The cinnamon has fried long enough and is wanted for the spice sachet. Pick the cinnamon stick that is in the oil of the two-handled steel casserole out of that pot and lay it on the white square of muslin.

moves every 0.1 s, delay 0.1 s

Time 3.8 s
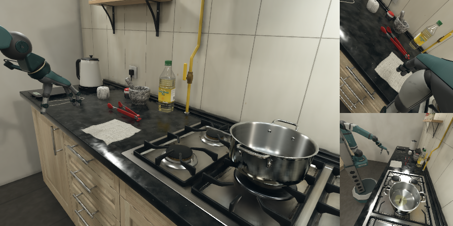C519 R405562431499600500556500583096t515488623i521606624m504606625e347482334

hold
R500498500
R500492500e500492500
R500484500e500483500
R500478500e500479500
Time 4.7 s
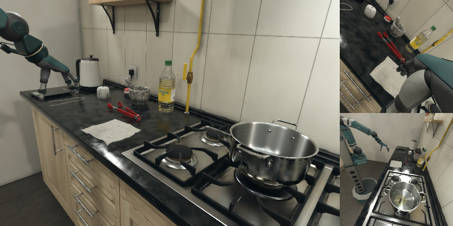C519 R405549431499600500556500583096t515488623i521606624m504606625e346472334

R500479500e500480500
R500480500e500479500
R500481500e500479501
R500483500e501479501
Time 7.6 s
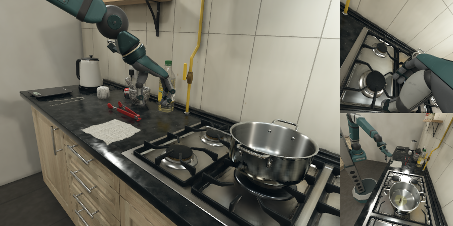C519 R491545402499600500594501534050t515515625i521579626m504579625e388461360

R552505480500506499500
R552505481500505499500
R552505481500505499500
R552506481500505499500
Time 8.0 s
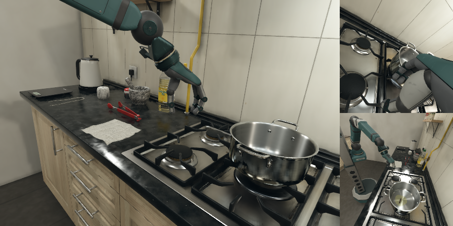C519 R516548393499600500597501525050t515515625i521579626m504579625e409474361

R550506482500504499500
R544505484500503499500
R538503487500503499500
R529502489
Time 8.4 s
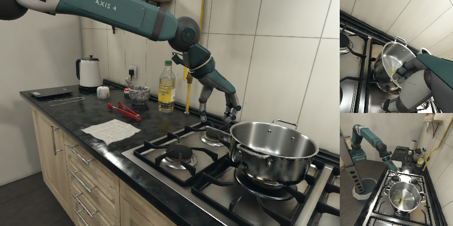C519 R534550387499600500598501519050t515515625i521579626m504579625e421485361

R521502492500502499500
R511501495
hold
R500500500
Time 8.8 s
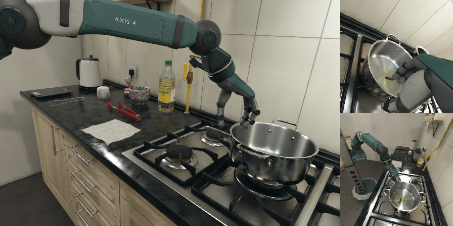C519 R543551384499600500599501516050t515515625i521579626m504579625e428496360

hold
hold
hold
R504508501
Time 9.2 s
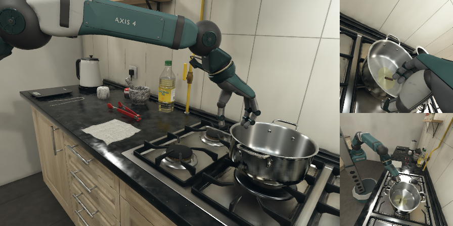C519 R544551384500600500599500516050t515515625i521579626m504579625e428496360

R508518502
R509527503
R508531503500499499500
R504535501
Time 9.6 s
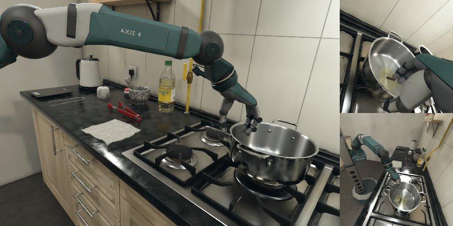C519 R546558384500600500599500516050t515515625i521579626m504579625e431502361

R501536500
R500533500
R498529500
R493519499
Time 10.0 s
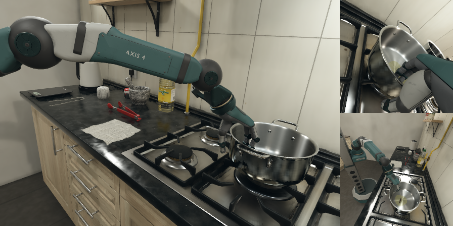C519 R547573385500600500599500517050t515515625i521579626m504579625e433506361

R488508498
R485501497
R484500497
R484500497
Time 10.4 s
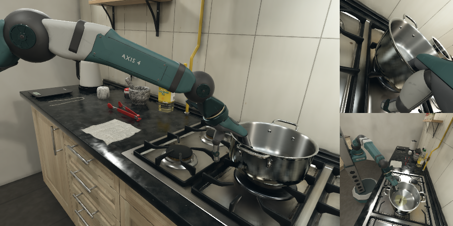C519 R543578384501600500599499517050t515515625i521579626m504579625e431501361

R484500497
R483500496
R483500497i500497499m500497499
R489500498500500501500i500496499
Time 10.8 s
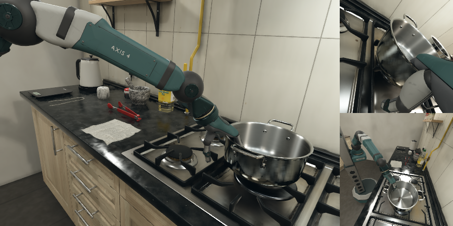C519 R537578383501600500599499517052t515515625i521582626m504582626e427494360

Rm500496499
hold
Ri500497500
Ri500497500m500497500
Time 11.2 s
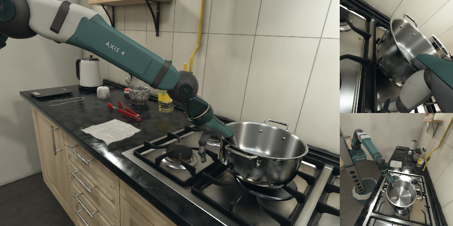C519 R534578382500600500599500517050t515515625i521580625m504580625e425491360

hold
hold
Ri500497500
hold
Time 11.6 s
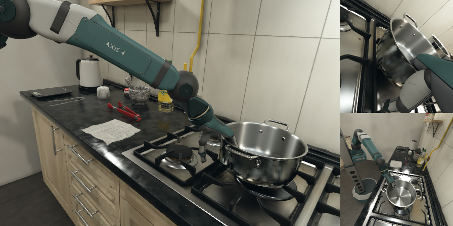C519 R534578382500600500599500517050t515515625i521580625m504580625e425492360

hold
hold
Ri500496500
hold
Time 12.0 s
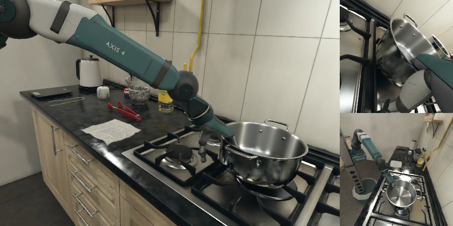C519 R534578382500600500599500517050t515515625i521580625m504580625e425492360

hold
Ri500497500
hold
hold
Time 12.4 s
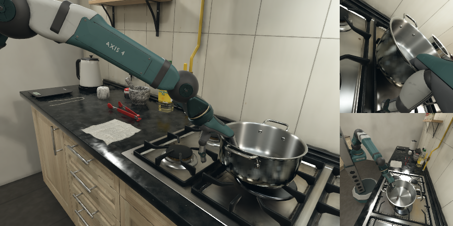C519 R534578382500600500599500517049t515515625i521579625m504579625e425492360

Ri500498500
hold
hold
R495500499
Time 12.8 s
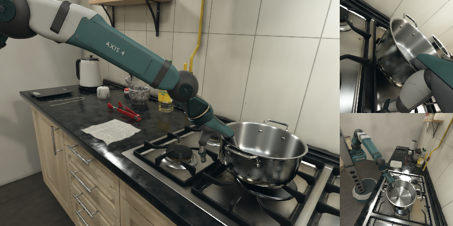C519 R534578382500600500599500517049t515515625i521579626m504579625e425492360

R490500498
R490500498
R493500498
R496500499
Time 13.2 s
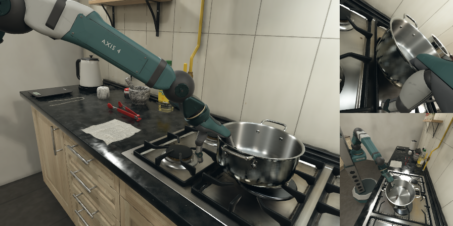C519 R531578382501600500599500517050t515515625i521579626m504579625e424489360

Ri500498499
R501496500
R503490501
R504481501
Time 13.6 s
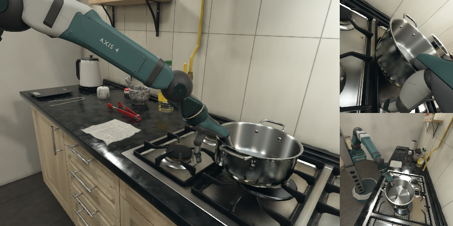C519 R531577381500600500599500517049t515515625i521579625m504579625e423489360

R504474501i500501501m500501500
R504468501m500502500
R504463500i500502500
R511467499498498498500
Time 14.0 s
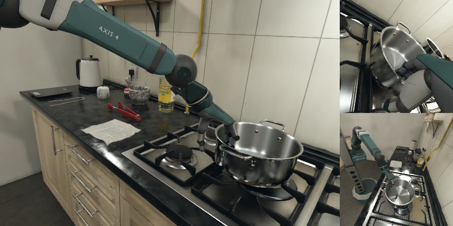C519 R533565382500600500599500517049t515515625i521579626m504579625e421486359

R521476497495494496500
R530491496493491495500
R534502496491489495500
R532507496491490494500
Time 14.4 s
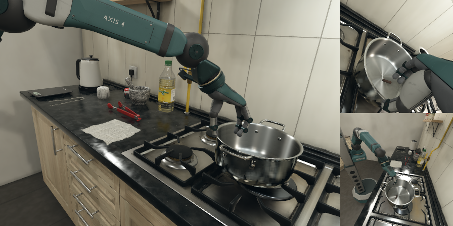C519 R543557380506600492596496527050t515515625i521579625m504579625e428495360

R527507496493492494500
R521505497494493495500
R516503497495495497500
R510502498497497498500
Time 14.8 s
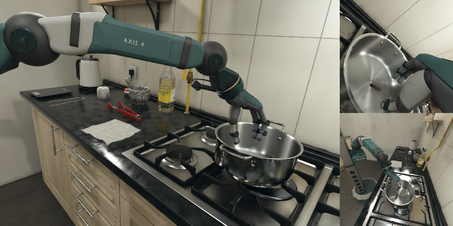C519 R554559379514597483592493539050t515515625i521580625m504579625e434508360

hold
hold
hold
Rt500498500i500502501m500498499
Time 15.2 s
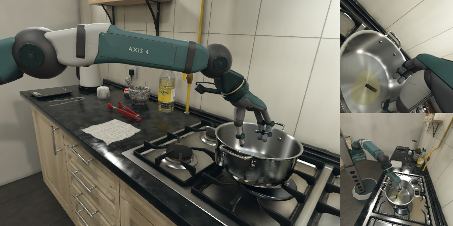C519 R556560378516597481591493541050t515515625i521580625m504579625e435510360

Rt500492501i498509502m500485493
Rt500485501i496515501m501472477
Rt500482500i495520498m502470460
Rt500485499i496514498m501481460
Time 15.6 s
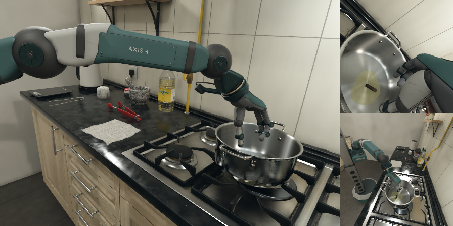C519 R556560378516597482591493541054t515506626i519589627m505562615e435510360

Rt500489498m501493479
Rt500493498i499504499m501498493
Rm500500496
Rm500500496
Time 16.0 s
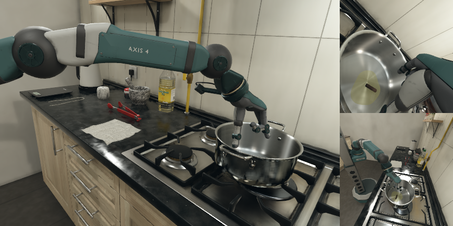C519 R556560378516597482591493541069t515490624i515604624m506543579e435510360

R500500500t500502501i500498501
R502504501t500511501i500488501
R504510501501501500500t500512501
R505514502t500512501i500487496
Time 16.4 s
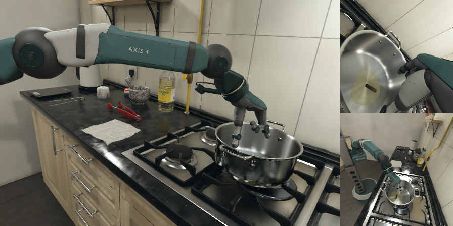C519 R556560378516597482591493541066t515491624i515600625m506543575e435511360

R505514501i500488487
R505514501i500487483
R505513501501501500500t500500497i501490487
R504513502t500504493i500497494
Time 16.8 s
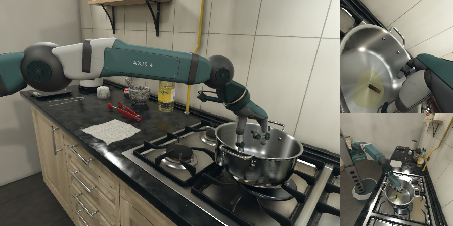C519 R558566379515597482591493540043t515504625i515580613m506543575e437518360

R503512501t500509486i500498499
R503512501t500511484
R502512501t501509490i500499500
R501511501501501500500t500500502i501496499m500500498
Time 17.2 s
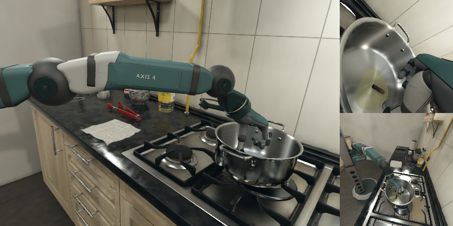C519 R560573379515597483592492539030t516515610i516576608m506543575e439527361

R501510500t500500499i500499500m500500499
R501510500
R501510500t500499497m500500501
R500509500t500502497
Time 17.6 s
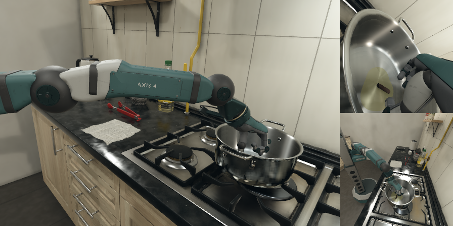C519 R560577379515598484592492538028t516516609i516574607m506543574e439529361

R500508500t500501500i500499500
R500507500t500500499i500501500
R500506500t500501499
R500506500t501502499i500501500
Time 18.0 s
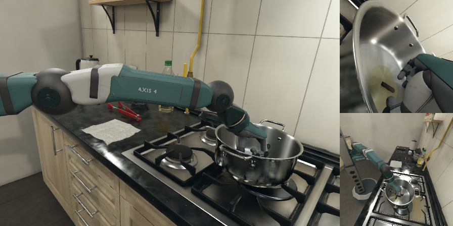C519 R560580379515598484592492538027t516516608i516574608m506543574e440529361

R500510500
R501512500
R501511500t500501500
R500509500
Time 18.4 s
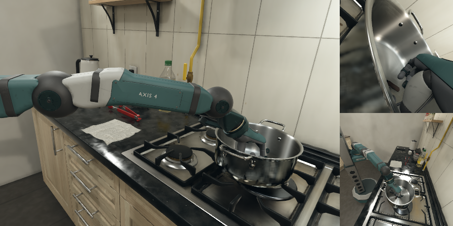C519 R561585379515598484592492538026t517518607i516575608m506543574e440533361

R500505500
R500503500
hold
hold
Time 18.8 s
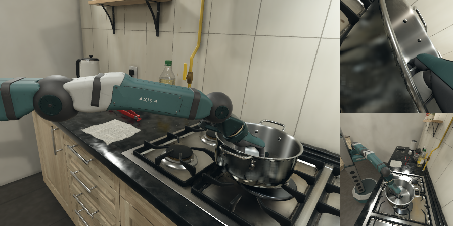C519 R561587379515597484592492538025t516519607i516575608m506543574e440533361

hold
hold
hold
hold
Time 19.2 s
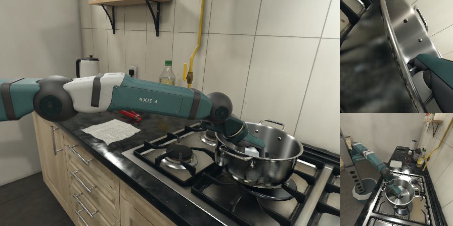C519 R561587379515598484592492538025t516519607i516575608m506543574e440533361

hold
hold
hold
Rt500504500i500495500
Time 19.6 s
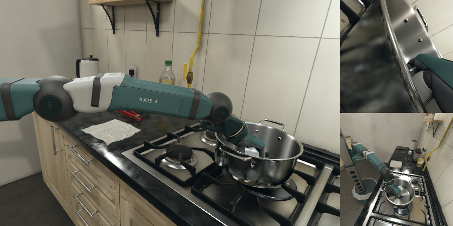C519 R561587379515598484592492538025t516519606i516575608m506543574e440533361

hold
Ri501495500
Ri501495500
Ri501495500
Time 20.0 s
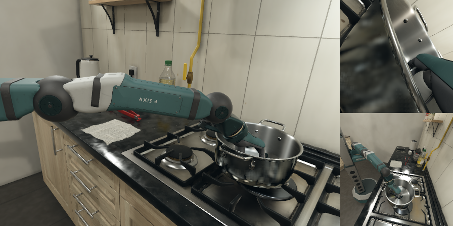C519 R560587379515598484592492538020t516522606i517570608m506543574e440533361

Rt501503500i500495500
Rt501504500i500495500
Rt501504500i500495500
Rt501504500i501495500
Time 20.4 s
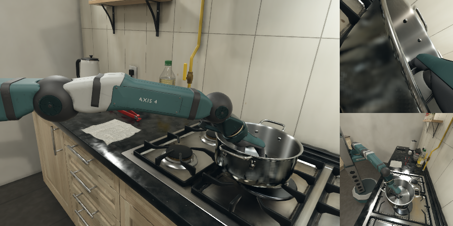C519 R561587379515598484592492538014t517525606i518564608m506543574e440533361

Rt501504500i501495500
Rt501504500i501495500
Rt500504500i500495500
Rt500504500i500495500
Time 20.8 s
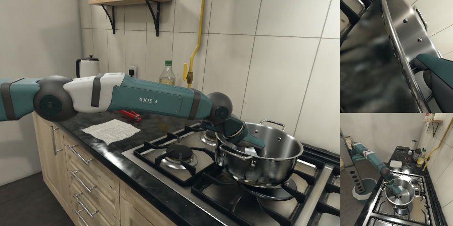C519 R561587379515598484592492538006t517530606i519558608m506543574e440533361

Rt500504500i500495500
Rt500504500i501495499
Rt500500499i500499499
Rt501503498i501496497m500500498
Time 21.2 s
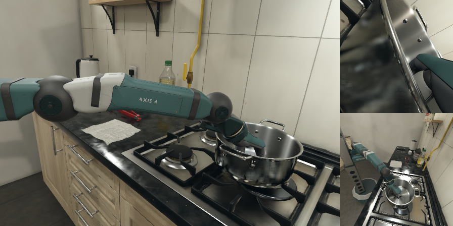C519 R561587380515597484592492538000t517534607i519554609m506543574e440533361

Ri501495497m500500497
Rm500500497
Rt500502499i501496499m500500497
Rm500500497
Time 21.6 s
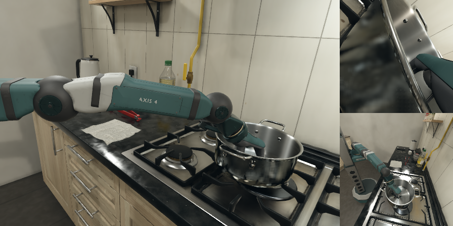C519 R561587379515598484592492538000t518534606i519554608m506543572e440533361

R500501500m500500497
hold
Rt500503499i500496498
hold
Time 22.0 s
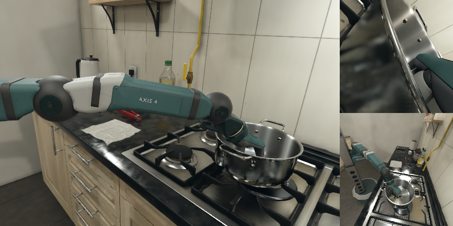C519 R561587379515597484592492538000t518534606i520554609m506543568e440533361

Rm500501499
Rt500504498i501495497m500501498
R500502500
Rm500500498
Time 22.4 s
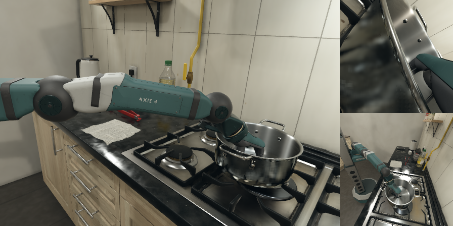C519 R561587380515597484592492538000t518534607i519554608m506544567e440533361

hold
hold
hold
hold
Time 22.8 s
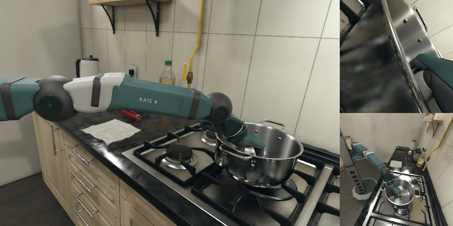C519 R561587380515597484592492538000t518534607i519554608m506544565e440533361

hold
hold
hold
R499495500
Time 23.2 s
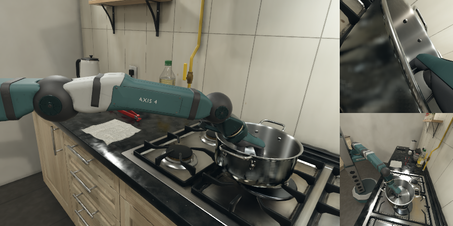C519 R561587380515598484592492538000t518534607i519554608m506544565e440533361

R498486500
R498475499i500495498
R496468499t500503499i500496498m500500501
R494461501m500500502
